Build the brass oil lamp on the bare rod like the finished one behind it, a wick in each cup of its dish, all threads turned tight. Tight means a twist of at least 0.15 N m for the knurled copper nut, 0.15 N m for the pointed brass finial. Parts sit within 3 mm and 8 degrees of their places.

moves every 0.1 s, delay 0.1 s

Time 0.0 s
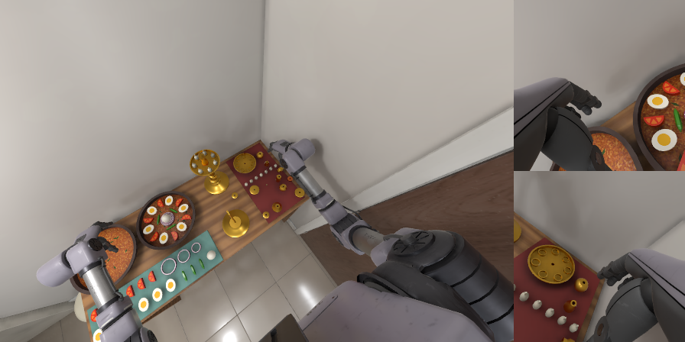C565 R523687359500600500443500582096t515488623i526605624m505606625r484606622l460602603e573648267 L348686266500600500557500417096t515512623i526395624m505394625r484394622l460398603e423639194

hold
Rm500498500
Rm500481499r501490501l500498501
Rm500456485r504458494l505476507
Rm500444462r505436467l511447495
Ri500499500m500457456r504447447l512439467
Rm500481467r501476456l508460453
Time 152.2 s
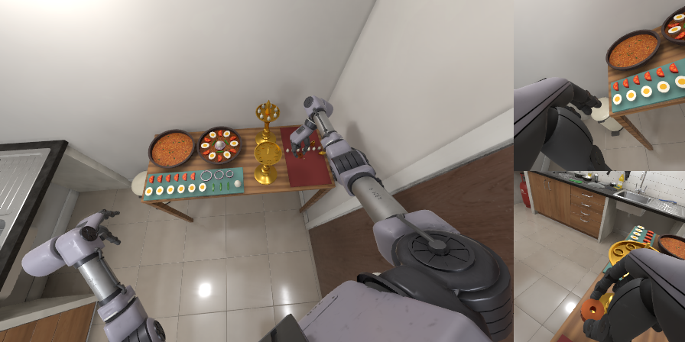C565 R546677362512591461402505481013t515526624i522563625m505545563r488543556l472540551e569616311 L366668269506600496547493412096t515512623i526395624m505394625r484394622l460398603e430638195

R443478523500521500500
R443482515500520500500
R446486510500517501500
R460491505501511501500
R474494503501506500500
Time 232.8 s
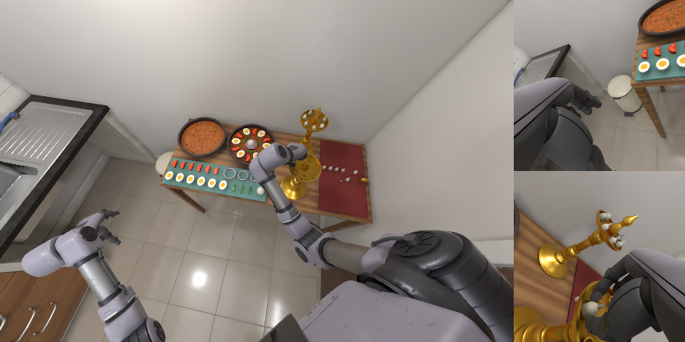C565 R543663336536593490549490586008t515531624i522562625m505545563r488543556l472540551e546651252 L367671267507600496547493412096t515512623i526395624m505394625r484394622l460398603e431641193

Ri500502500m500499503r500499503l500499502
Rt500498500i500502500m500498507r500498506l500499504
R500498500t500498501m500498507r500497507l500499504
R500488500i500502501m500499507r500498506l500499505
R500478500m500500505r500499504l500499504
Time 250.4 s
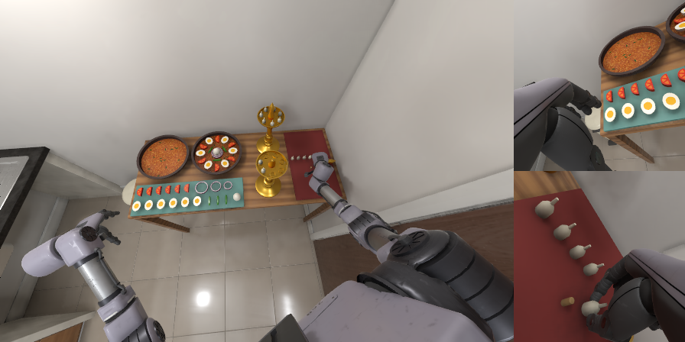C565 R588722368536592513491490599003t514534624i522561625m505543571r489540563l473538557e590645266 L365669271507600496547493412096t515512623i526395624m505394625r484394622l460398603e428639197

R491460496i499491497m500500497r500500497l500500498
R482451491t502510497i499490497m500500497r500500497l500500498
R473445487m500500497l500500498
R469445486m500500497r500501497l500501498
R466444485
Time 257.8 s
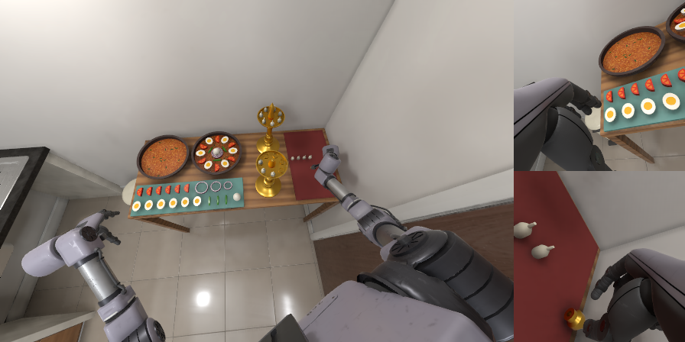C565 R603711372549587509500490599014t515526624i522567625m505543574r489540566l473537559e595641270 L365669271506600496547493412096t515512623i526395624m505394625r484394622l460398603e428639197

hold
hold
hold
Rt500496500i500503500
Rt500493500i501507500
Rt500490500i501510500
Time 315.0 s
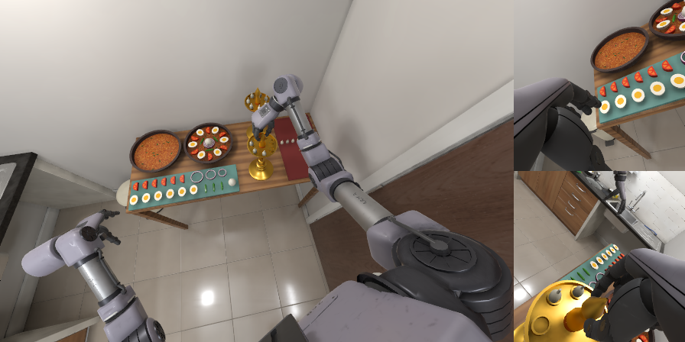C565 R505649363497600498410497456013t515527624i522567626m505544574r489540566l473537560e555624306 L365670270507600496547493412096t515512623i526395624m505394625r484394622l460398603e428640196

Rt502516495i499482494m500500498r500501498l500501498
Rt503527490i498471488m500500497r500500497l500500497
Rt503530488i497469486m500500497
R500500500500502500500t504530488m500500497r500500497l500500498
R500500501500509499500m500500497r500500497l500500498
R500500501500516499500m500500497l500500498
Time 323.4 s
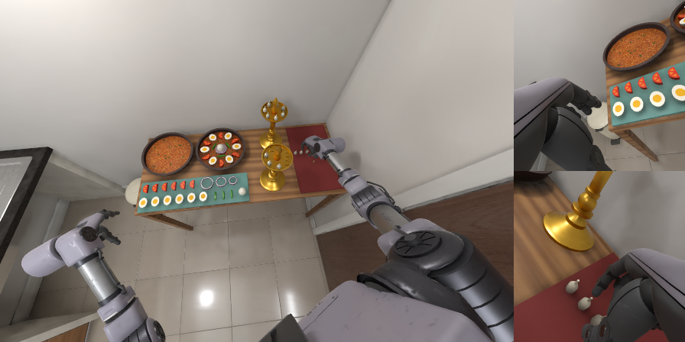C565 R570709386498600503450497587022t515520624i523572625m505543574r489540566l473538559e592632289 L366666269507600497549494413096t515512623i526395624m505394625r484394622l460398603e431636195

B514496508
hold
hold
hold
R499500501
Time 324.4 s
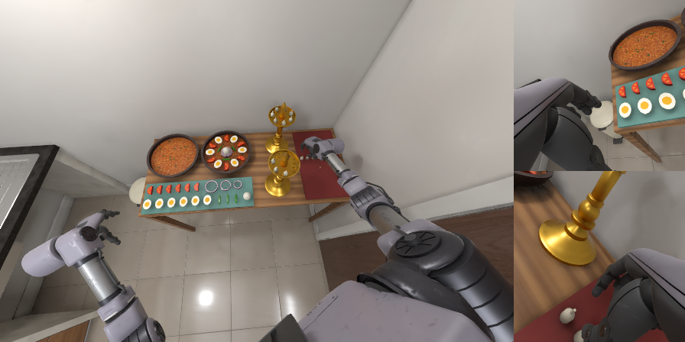C564 R572714382498600502453497588022t515520624i523571625m505543574r489540566l473538559e592635286 L366669272507600496547493412096t515512623i526395624m505394625r484394622l460398603e429639198

R495518495i499496500
R497514498t500503500i500497500
R499512498
R499507499i500497499
Rt501509498i499490497m500500498r500500498l500500499
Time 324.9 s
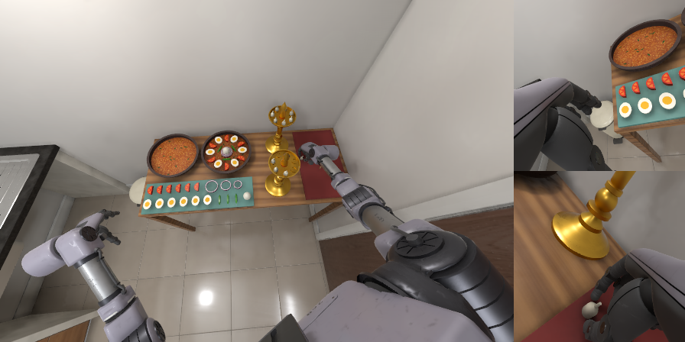C564 R570723380498600502453497588014t515525624i522566625m505543574r489540566l473538559e586637286 L366669272506600496547493412096t515512623i526395624m505394625r484394622l460398603e429639198

Rt500501500i500501500m500501500r500500501l500500501
Rt500503500i500498500m500500499r500501500l500499500
Rt500504499i500496499m500500497r500501498l500500498
Rt500506499r500500497
R501500500t500497501i501505501m500500502r500499501l500500501
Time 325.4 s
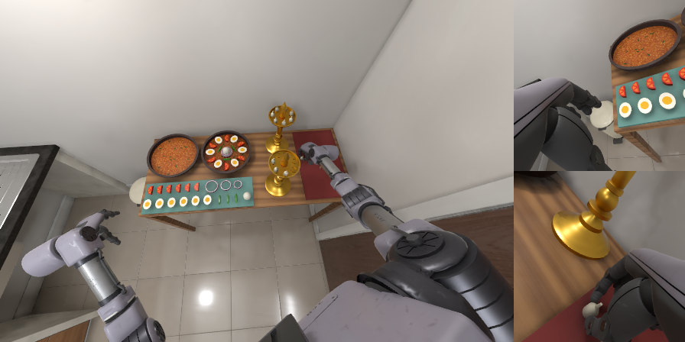C564 R570723380498600502453497588007t515530623i522560624m505544572r489541564l473537558e585637287 L366669272507600496547493412096t515512623i526395624m505394625r484394622l460398603e429639198

Rt500495502i501507502
R501501500i500508502m500500503
Ri500502501
Rt500500499
hold
Rt500507500i500496500
Rt500504500i499493499
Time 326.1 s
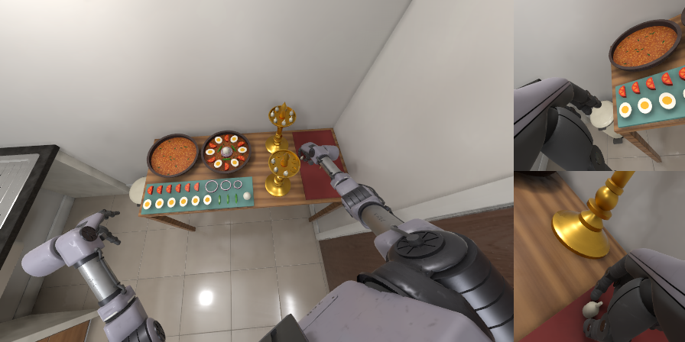C564 R570723380498600502453497588013t515527624i522567626m505544574r489540566l473537560e585637287 L366669272507600496547493412096t515512623i526395624m505394625r484394622l460398603e429639198

Rt500504500
Rt500505500i499494500
Rt500499500i500499500
Rt501504499i500496499m500500499r500501499l500500499
Rt501508497i499492496m500500497r500500497l500500498
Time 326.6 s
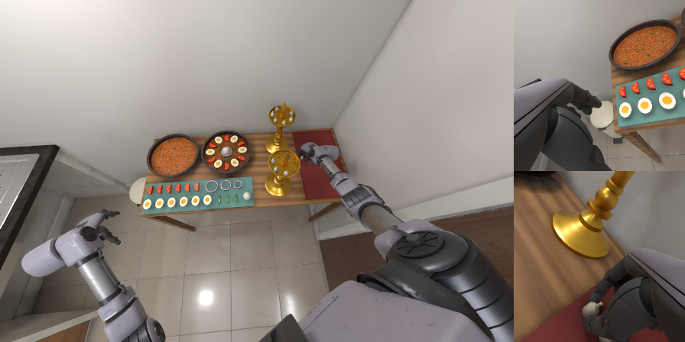C564 R570723380498600503453497588007t515530625i522561626m505544574r489540566l473537560e585637287 L366669272507600496547493412096t515512623i526395624m505394625r484394622l460398603e429639198

Rt501512496i499490496l500500497
R500493500t501511497m500500497r500500497
R500481500t502511497i499490497m500500497r500500497l500500497
R500466498500503500500m500500497r500500497
R499452493500506500500m500500497r500500497l500500498
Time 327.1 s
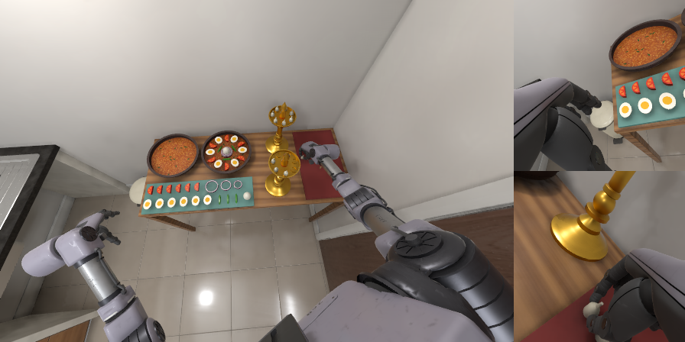C564 R570719380498600503453497588004t514533624i522559625m505544570r489540562l473537556e588637285 L366669272507600496547493412096t515512623i526395624m505394625r484394622l460398603e429639198

R496442488500510500500m500500497r500501497l500500498
R494438485500513500500
R491439483500516501500t503510497m500500497r500501498l500501498
R488438481499518501500
R485439477499520500500m500500497r500501498l500501498
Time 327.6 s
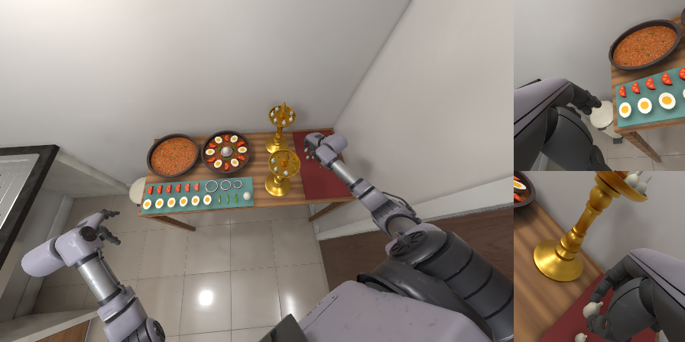C564 R567689374499600503471497596004t514533624i522559625m505544566r488541558l473538553e607633274 L366669272507600496547493412096t515512623i526395624m505394625r484394622l460398603e429639198

R482442474500522500500
R479446469500525500500
R476453465499527500500m500501499r500501499l500501499
R473461460499528500500
R471472454499529500500
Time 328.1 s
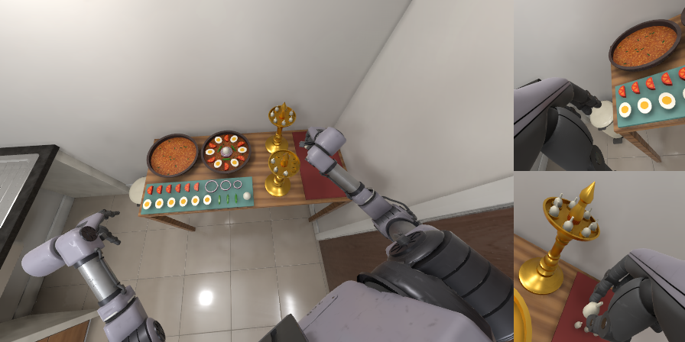C564 R558659358500600504514496599004t514533624i522559625m505544563r488542556l473539551e603638271 L366669272507600496547493412096t515512623i526395624m505394625r484394622l460398603e429639198

R471486451499529500500
R473499452498528500500
R477507458498526499500
R484511473498520499500
R490509487499512499500
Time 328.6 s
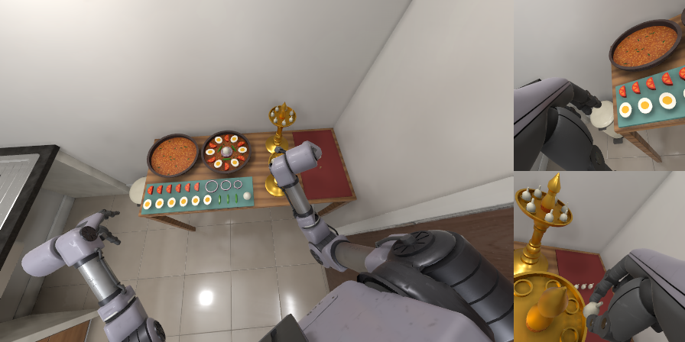C564 R544652334501600504562497579004t514533624i522559625m505545563r488543556l472539551e554651252 L366669272506600496547493412096t515512623i526395624m505394625r484394622l460398603e429639198

R496505496
hold
hold
Rt504510498i499489496l500501500
hold
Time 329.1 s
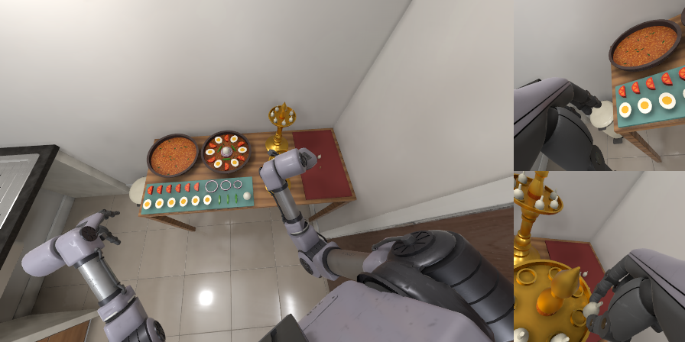C564 R542655331502600503570497572004t514533624i522559625m505545563r488543556l472539551e548651247 L366669272507600496547493412096t515512623i526395624m505394625r484394622l460398603e429639198

hold
R499500500
hold
hold
hold
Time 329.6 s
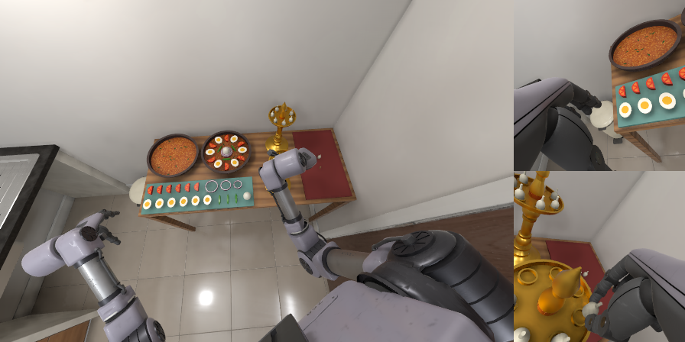C564 R541655331502600503570497572005t516532624i522559625m505545563r488543556l472540551e547651248 L366669272507600496547493412096t515512623i526395624m505394625r484394622l460398603e429639198

R500504500
R500507500
R500510499
R500511500
R500511500
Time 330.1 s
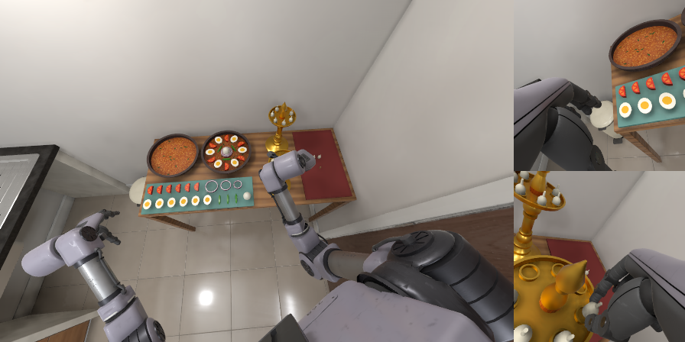C564 R541658331502600502570497572005t516532624i522559625m505545563r488543556l472540551e548651246 L366669272507600496547493412096t515512623i526395624m505394625r484394622l460398603e429639198

R501509500
R500506500
hold
R500500500t501511497
hold
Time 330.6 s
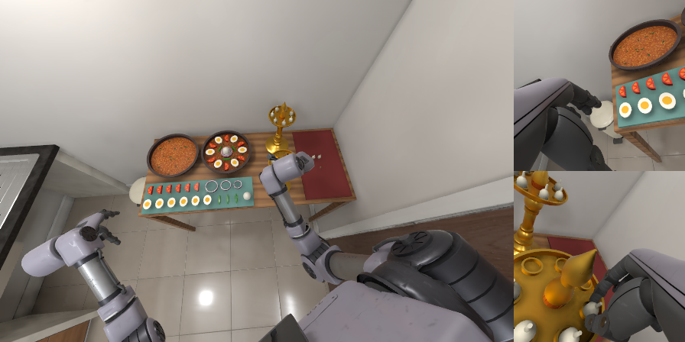C564 R541662331502600503570497572005t515532624i522559625m505545563r488543556l472540551e550651244 L366669272506600496547493412096t515512623i526395624m505394625r484394622l460398603e429639198

hold
hold
Rt502509497i499491496
Rt501504499i499496499
Rt501500500i500501500
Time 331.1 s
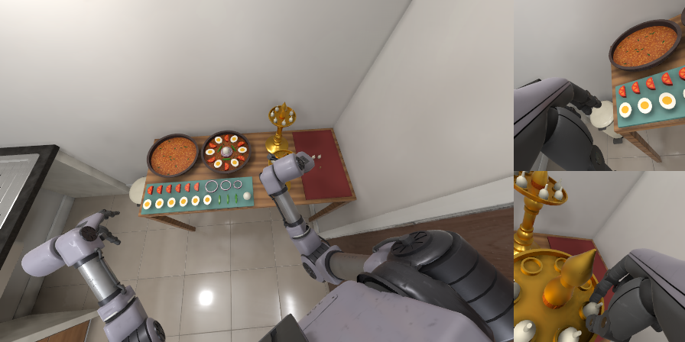C564 R541662331502600503570497572005t514532624i522559625m505545563r488543556l472540551e550651244 L366669272507600496547493412096t515512623i526395624m505394625r484394622l460398603e429639198

Rt500499500
Ri500501500
Rt500499500
Rt500498500i500502500
Rt500495500i500505500m500500502r500499502l500499501
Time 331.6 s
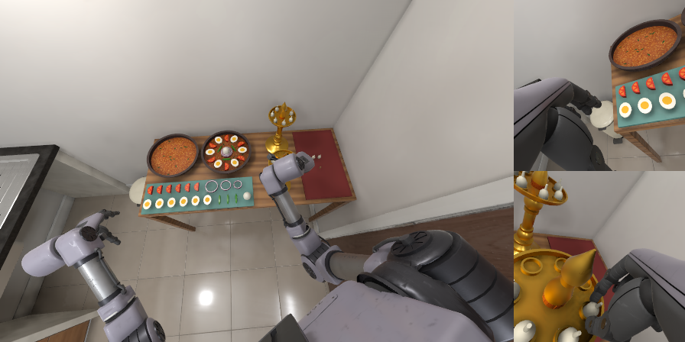C564 R541661331502600503570497572008t514530624i522562625m505545563r488543556l472540551e550651244 L366669272507600496547493412096t515512623i526395624m505394625r484394622l460398603e429639198

Rm500499506r500499505l500499504
Rt501497500m500498507r500497506l501497506
Ri500502500m500499507r500498506l501498506
Rm500500506r500499505l500499504
Rr500500504l500500503
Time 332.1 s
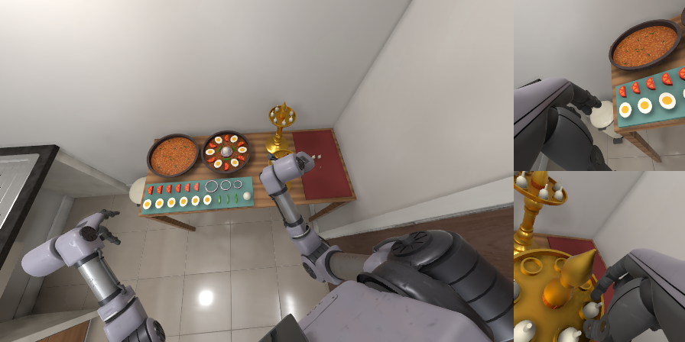C564 R541661331502600503570497572014t515526624i522567625m505543571r489540563l473537558e550651244 L366669272507600496547493412096t515512623i526395624m505394625r484394622l460398603e429639198

R500491500
R500479500m500500501
R502474502m500500501r500500501
R505477504500499500500
R515485513500496500500
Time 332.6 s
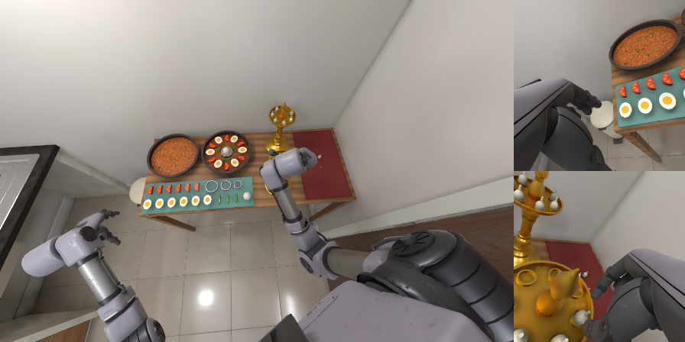C564 R542652331502600503569497572015t515526624i522567625m505543574r489540566l473537559e548651250 L366669272506600496547493412096t515512623i526395624m505394625r484394622l460398603e429639198

R527494523499493500500
R537505533500492500500
R542516538500491500500
R542525539500490500500
R541531540500490500500
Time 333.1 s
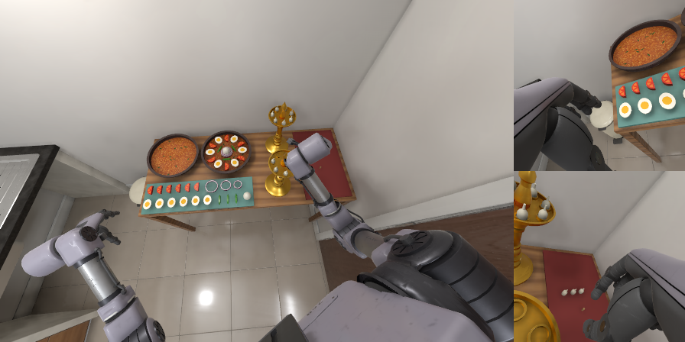C564 R561657349502600502557497582015t515526624i522567625m505543574r489540566l473537559e588645266 L366669272507600496547493412096t515512623i526395624m505394625r484394622l460398603e429639198

R539538540500490501500
R535542538501490501500
R530545535501491501500
R527550533501492501500
R523555530501493500500
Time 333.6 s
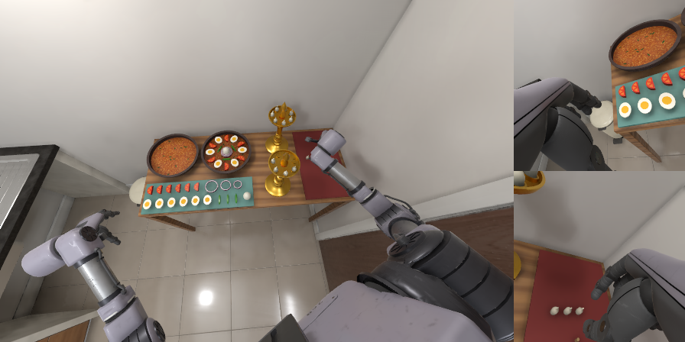C564 R578677367501600502543498590015t515526624i522567625m505543574r489540566l473537559e608634272 L366669272507600496547493412096t515512623i526395624m505394625r484394622l460398603e429639198

R518558526501493500500
R510559520502493500500
R504557515502493500500
R498545507501494500500
R495532503
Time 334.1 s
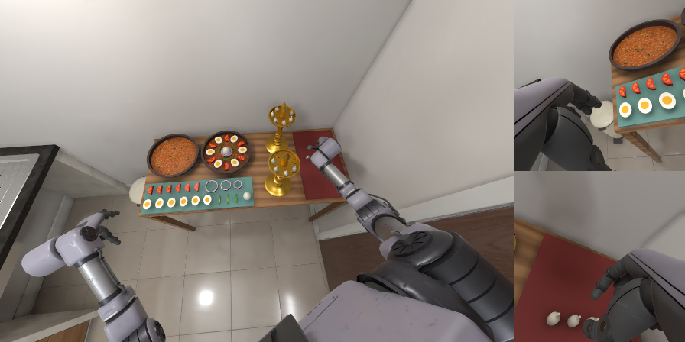C564 R585706379501600502531498595015t515526624i522567625m505543574r489540566l473537559e596639276 L366669272506600496547493412096t515512623i526395624m505394625r484394622l460398603e429639198

R496518500501498500500
hold
hold
hold
R493508501t500501500
